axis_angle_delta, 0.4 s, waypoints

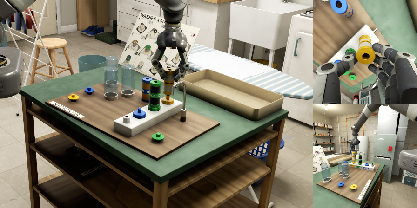R 702 170 183, 1 2 -100, 99 -12 1, 30, tips 0 -26 175, 30 26 178, 0 26 178, -30 21 177. Base. Camera 280 -1326 754, 22 88 -41, 97 -22 5

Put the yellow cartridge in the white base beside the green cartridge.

position: 0.0 0.0 -2.4; rotation: 0.15 -0.47 -0.87 0.1; gripper: 1.5; thumb: 0.0 0.7 -0.2; index: 0.0 -0.6 -0.2; middle: 0.0 -0.6 -0.2; ring: 0.0 0.1 0.0
base: 0.0 0.0 0.0
